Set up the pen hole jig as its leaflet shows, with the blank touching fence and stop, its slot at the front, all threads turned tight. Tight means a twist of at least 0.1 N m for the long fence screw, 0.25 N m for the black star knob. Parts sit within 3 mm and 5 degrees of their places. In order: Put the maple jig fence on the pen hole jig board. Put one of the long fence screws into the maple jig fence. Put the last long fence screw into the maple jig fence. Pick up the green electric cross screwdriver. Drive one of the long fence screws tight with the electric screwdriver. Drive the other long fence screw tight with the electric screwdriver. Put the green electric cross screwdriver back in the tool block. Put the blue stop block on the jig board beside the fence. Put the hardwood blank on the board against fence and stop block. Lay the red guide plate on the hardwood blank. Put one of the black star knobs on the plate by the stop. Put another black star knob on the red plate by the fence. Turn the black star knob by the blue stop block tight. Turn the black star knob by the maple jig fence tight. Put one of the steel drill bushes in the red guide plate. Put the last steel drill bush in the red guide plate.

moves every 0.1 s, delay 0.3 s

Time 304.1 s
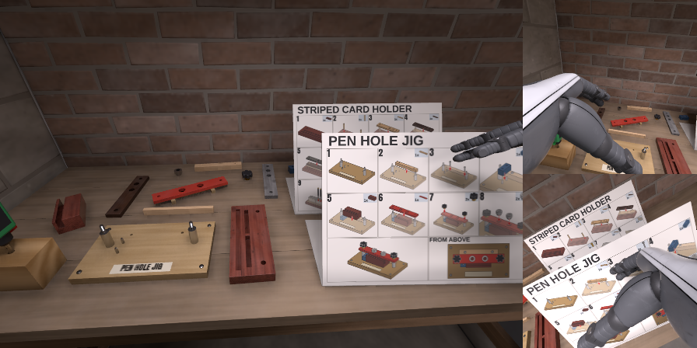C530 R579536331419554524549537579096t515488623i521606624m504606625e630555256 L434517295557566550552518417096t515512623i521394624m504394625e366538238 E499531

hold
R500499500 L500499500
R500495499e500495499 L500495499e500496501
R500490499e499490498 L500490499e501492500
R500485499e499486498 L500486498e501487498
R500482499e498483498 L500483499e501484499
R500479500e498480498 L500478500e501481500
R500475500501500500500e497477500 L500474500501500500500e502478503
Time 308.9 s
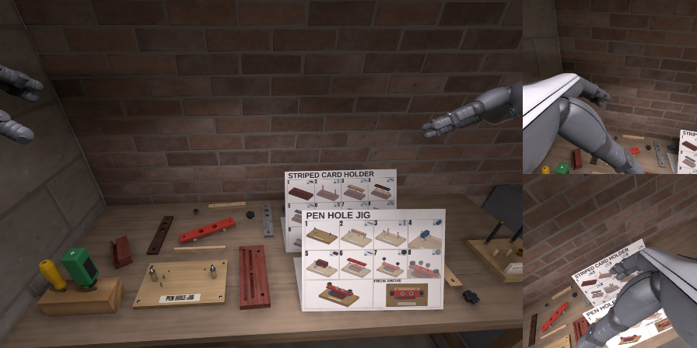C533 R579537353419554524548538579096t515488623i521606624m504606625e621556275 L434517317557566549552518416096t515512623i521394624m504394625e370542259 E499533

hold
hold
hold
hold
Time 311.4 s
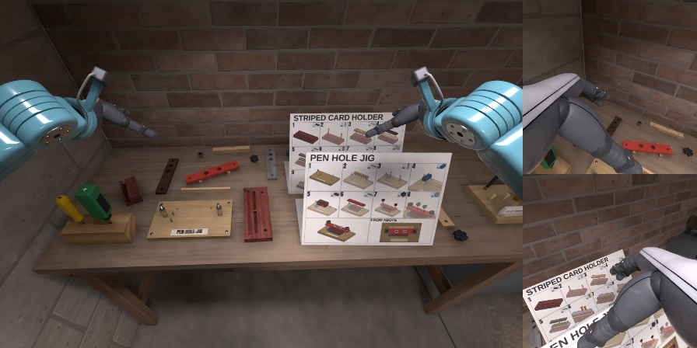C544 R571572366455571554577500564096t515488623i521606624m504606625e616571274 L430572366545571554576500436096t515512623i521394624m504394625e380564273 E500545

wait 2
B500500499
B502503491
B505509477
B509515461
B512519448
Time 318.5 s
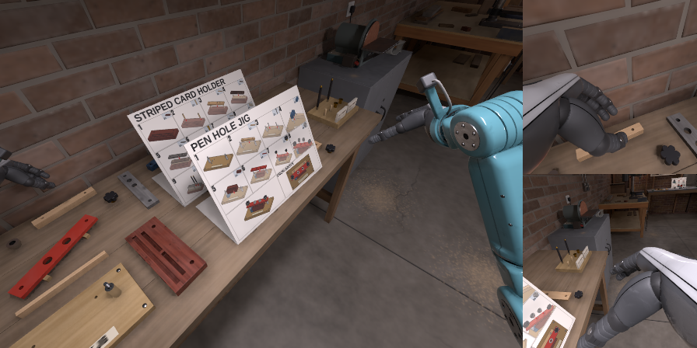C544 R570572361455571554577500564096t515488623i521606624m504606625e599590273 L359610356532585541579499439034t515477624i521428625m504427625e378579250 E500545

L480518491499499502500
L490510495499499501500
hold
hold
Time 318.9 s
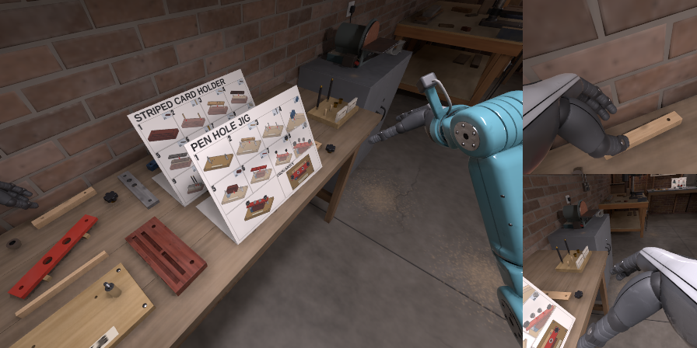C544 R570572361455571554577500564096t515488623i521606624m504606625e599590273 L343623350529588538580500440038t515479624i521427625m504427625e378579250 E500545

hold
L501505502
L503510505
L506518508
L508523511
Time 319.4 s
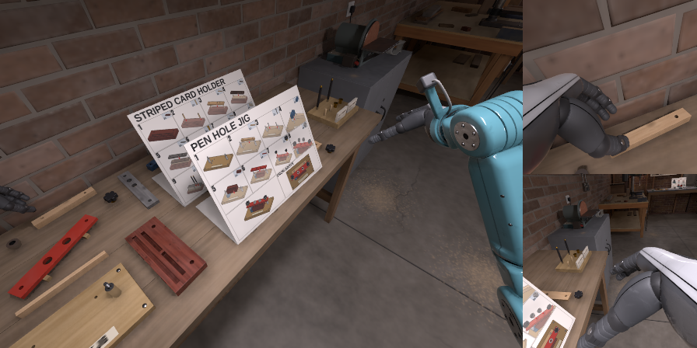C544 R570572361455571554577500564096t515488623i521606624m504606625e599590273 L342624350529588537580500440038t515479624i521427625m504427625e378579251 E500545

L508526511
L508524511
L507521509
L505517507t500497500i500503500m500502500
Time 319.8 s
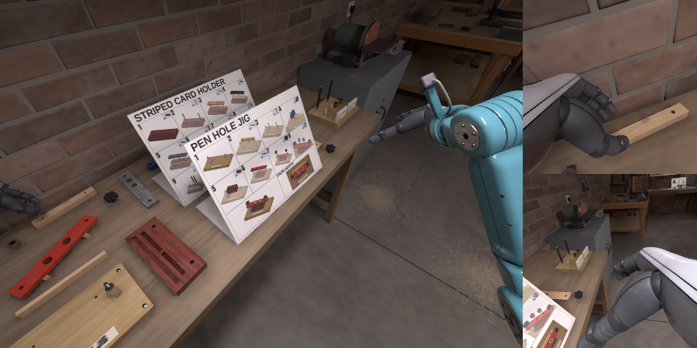C544 R570572361455571554577500564096t515488623i521606624m504606625e599590273 L344631353529588537580499440038t515479624i521427625m504427625e381582254 E500545

L503512505t500495500i500505500m500505500
L502507503i500505500
L501503501t500496500i500505500m500504500
Lt500497500i500505500m500504500
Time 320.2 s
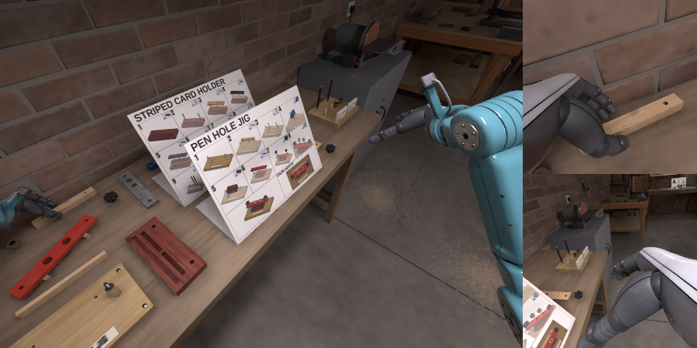C544 R570572361455571554577500564096t515488623i521606624m504606625e599590273 L347640356529588537580499440037t515479624i521427625m504427625e386584260 E500545

Lt500497500i500505500
Lt500497500i500505500m500504500
Lt500497500i500505500m500504501
Lt500496500i500501500
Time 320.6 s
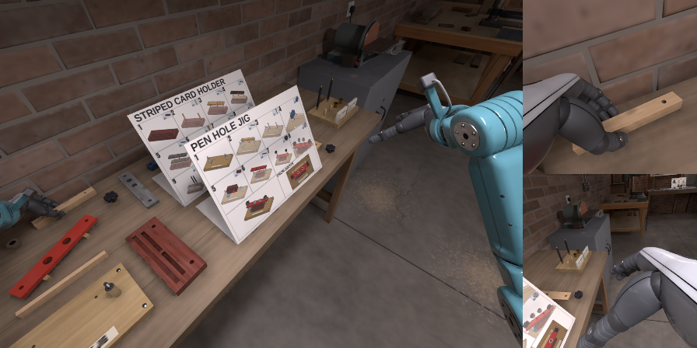C544 R570572361455571554577500564096t515488623i521606624m504606625e599590273 L347641357528588538580500440026t515474624i521434625m504432625e387585262 E500545

Lt500501500m500504500
Lm500505500
Lt500496499i500504499m500501500
Lt501487497i500508498m500501499
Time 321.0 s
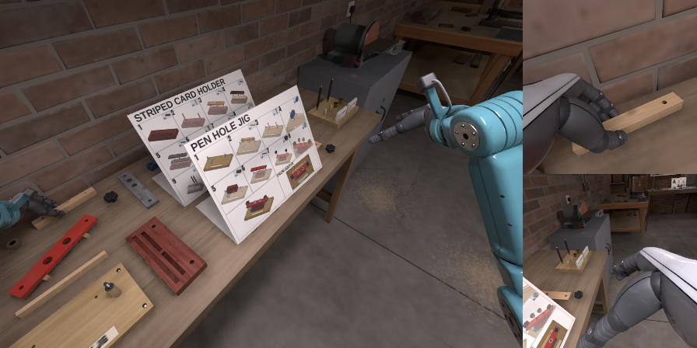C544 R570572361455571554577500564096t515488623i521606624m504606625e599590273 L347641358528588538580500440020t515472625i521437626m505436625e387585262 E500545

Lt501481494i499512496m500503498
Lt501480494i499512496m500505498
Lt501482495i499513496
hold
hold
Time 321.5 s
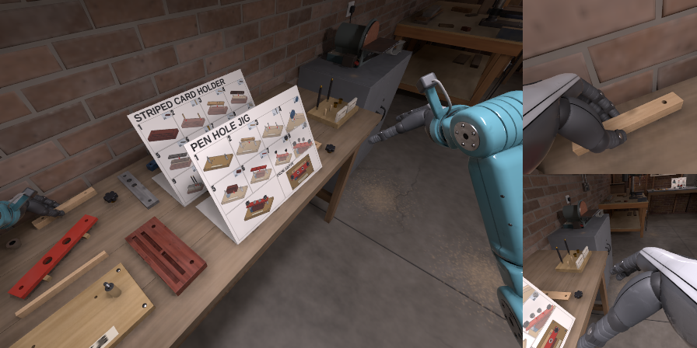C544 R570572361455571554577500564096t515488623i521606624m504606625e599590273 L347641358528588538580500440018t515470624i521438625m505437625e387585262 E500545

L500496499
L501488499
L503474500500502500500t502485495i500511496m500504498
L507462499500506500500t502488497i500509497m500503499
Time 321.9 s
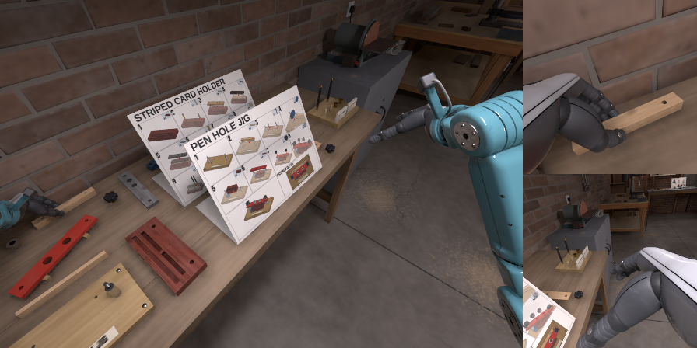C544 R570572361455571554577500564096t515488623i521606624m504606625e599590273 L347641357528588538580500440017t515470624i521438626m505437625e387585262 E500545

L513455498500511500500
L518452498500515500500t502487496i499510497m500504499
L522450498500517499500t502484495i499511496e483480490
L524450497500518499500t502483495i499512496
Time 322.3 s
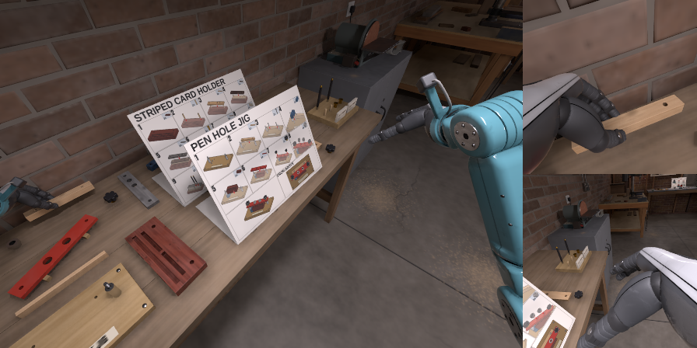C544 R570572361455571554577500564096t515488623i521606624m504606625e599590273 L350629357530588536577500436017t515470624i522439626m505437625e383583258 E500545

L527452493500518499500t502482494i499513495m500505498
L529454490500517499500
L532458485500516499500
L535462481500515499500
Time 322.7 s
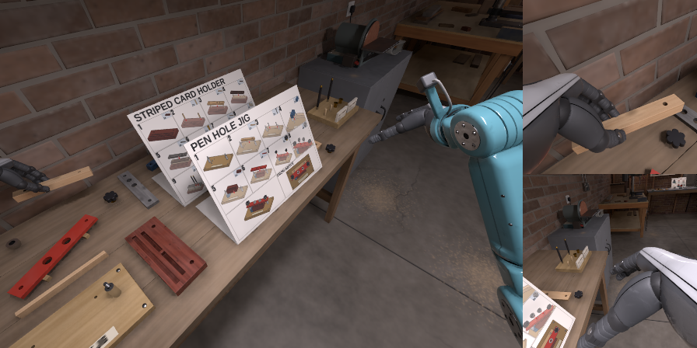C544 R570572361455571554577500564096t515488623i521606624m504606625e599590273 L359608355538588528559500419017t515470624i521439626m504437625e377575253 E500545

L537467477500513500500
L538471474500511499500
L539475472499510499500
L537478472499508499500
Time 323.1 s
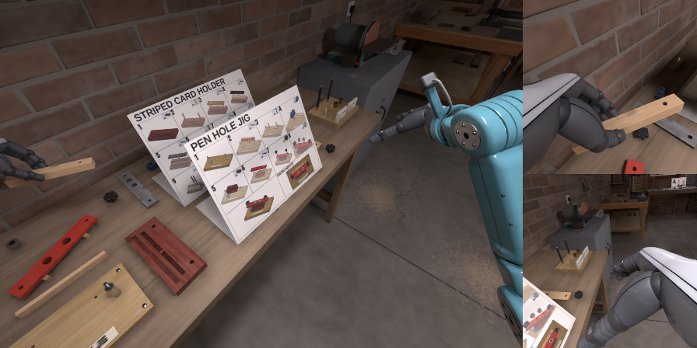C544 R570572361455571554577500564096t515488623i521606624m504606625e599590273 L373592348543588519540500409017t515470624i521439625m504437625e372569248 E500545

L529484477500506499500
L520491483500504499500
L510496491
Lt502488497i500509497m500503499
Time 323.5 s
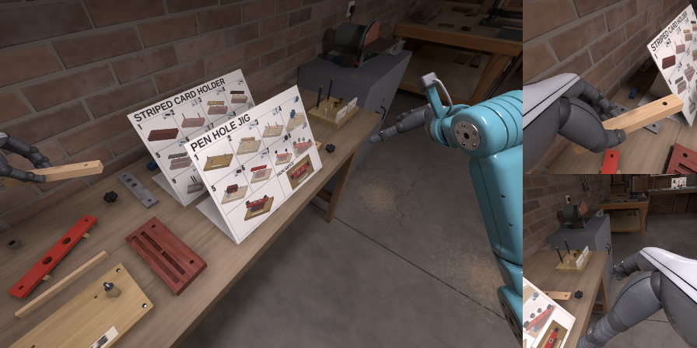C544 R570572361455571554577500564096t515488623i521606624m504606625e599590273 L389582337545589513529500404017t515470624i521439625m504437625e369566240 E500545

hold
hold
B501498503
B502492513
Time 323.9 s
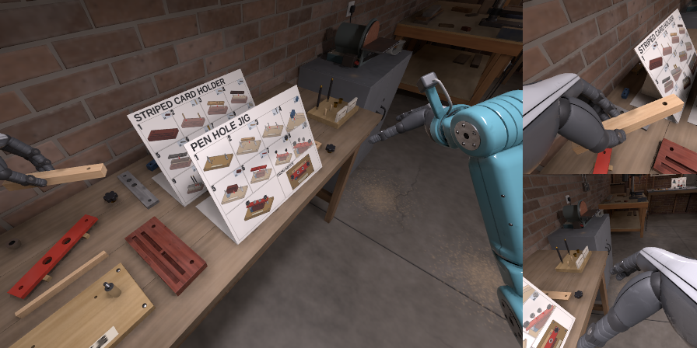C544 R570572361455571554577500564096t515488623i521606624m504606625e599590273 L393580334545588512527500404017t515470624i521438625m504437625e370567238 E500545

B504485526
B507477539
B510470550
B512464559
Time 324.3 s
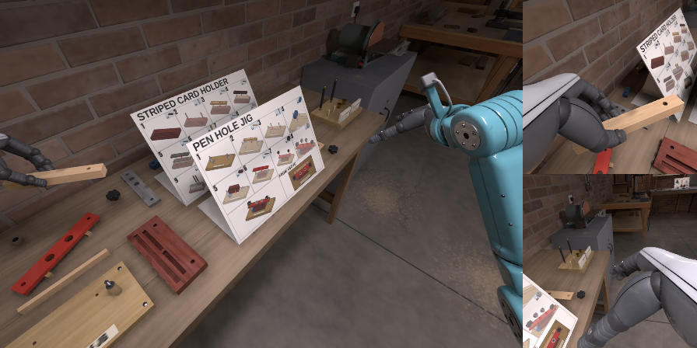C544 R571572361455571554577500564096t515488623i521606624m504606625e599590272 L393580334546588512526499404017t515470624i522439625m504437625e370567239 E500545

B514461566
B515458571
B515457573
B515457573
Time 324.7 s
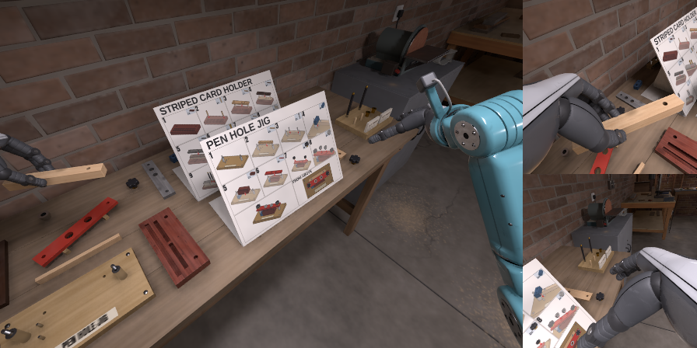C544 R570572361455571554577500564096t515488623i521606624m504606625e598590270 L393580334546588512527500404017t515470624i522439625m504437625e368567240 E500545

B514459570
L500500501 B513462565
B511467557
Lt503487496 B509473547
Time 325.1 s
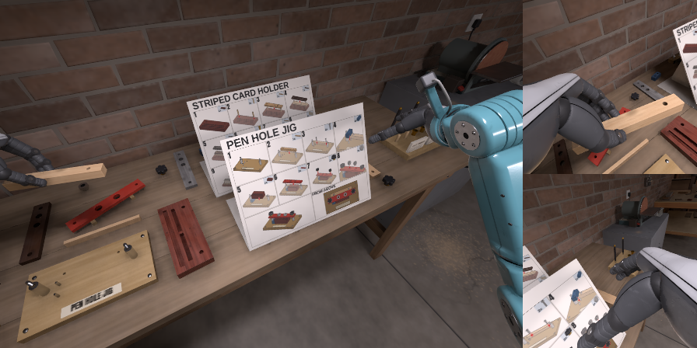C544 R570572361455571554577500564096t515488623i521606624m504606625e598590270 L392580334546588512527500404017t515470624i522439625m504437625e368567241 E500545

B507479536
B505487523
B502494510
hold
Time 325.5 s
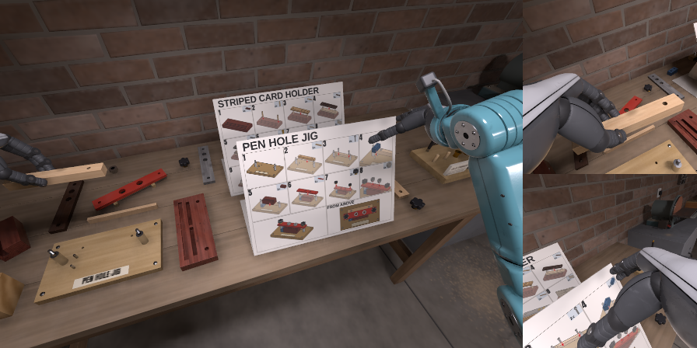C544 R570572361455571554577500564096t515488623i521606624m504606625e598590272 L392580334546588512527500404017t516470624i522438625m504437625e369567239 E500545

L499500499
hold
hold
L500507503
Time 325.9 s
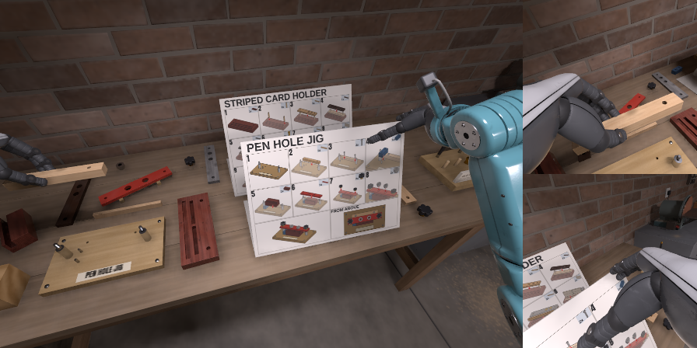C544 R570572361455571554577500564096t515488623i521606624m504606625e599590273 L393580334546588512527500404017t516470624i522438625m504437625e370567238 E500545

L500516505
L501529507
L501539508
L501546506
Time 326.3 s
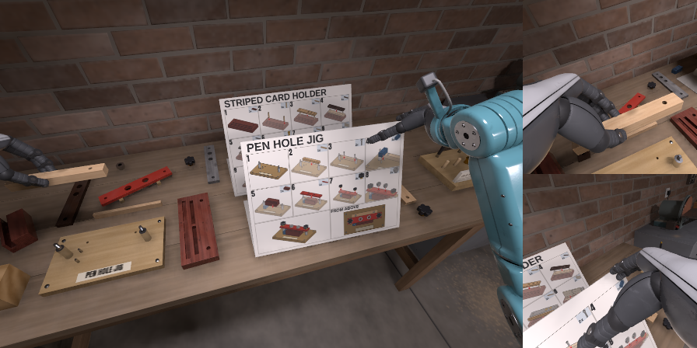C544 R570572361455571554577500564096t515488623i521606624m504606625e599590273 L393582334546588512526499404017t516470624i522438625m504437625e370567238 E500545

L501547503t502487496i499511496
L501546500t501488497i499510497
L501545498t502487497
L501544496
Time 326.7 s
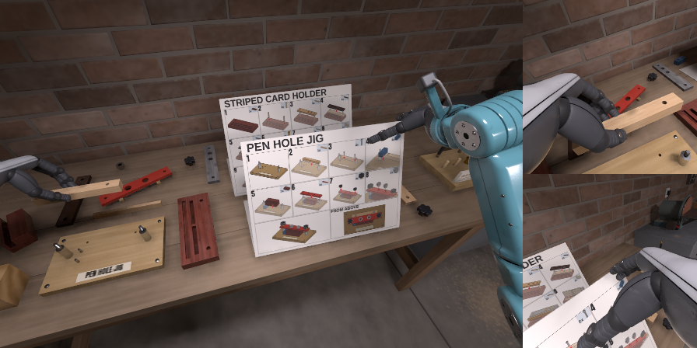C544 R570572361455571554577500564096t515488623i521606624m504606625e599590273 L393599337546588512526499404017t516470624i522438625m504437625e373573238 E500545

L501543494
L500541494
L500538493
L500528495
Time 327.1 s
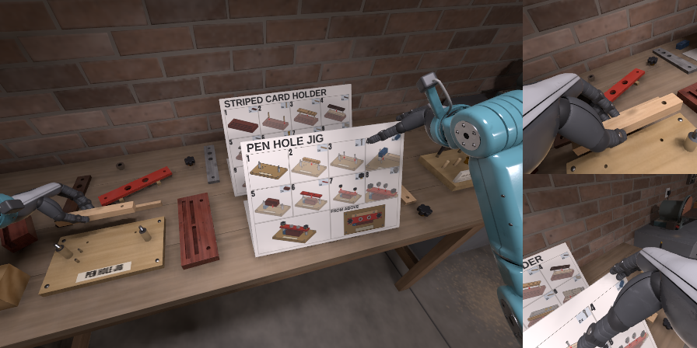C544 R570572361455571554577500564096t515488623i521606624m504606625e599590273 L393620336546588512526499404017t516470624i521438626m504438625e379583234 E500545

L500518496
L501509498
L500503499
L500500500
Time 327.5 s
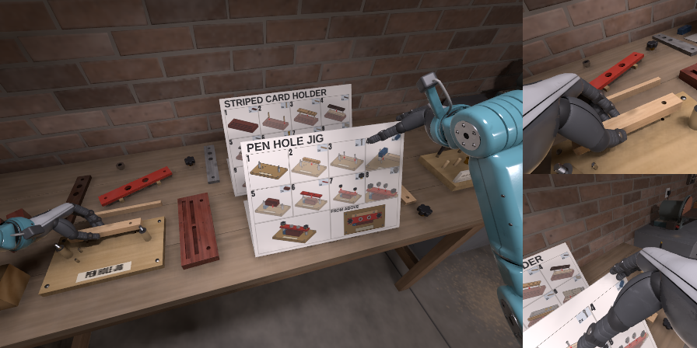C544 R570572361455571554577500564096t515488623i521606624m504606625e599590273 L393632334546588512526500404017t516470624i521438626m504438625e382587232 E500545

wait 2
L500501500500501500500t501487496
L499503500
L499505501500501499500
L499506501500501498500
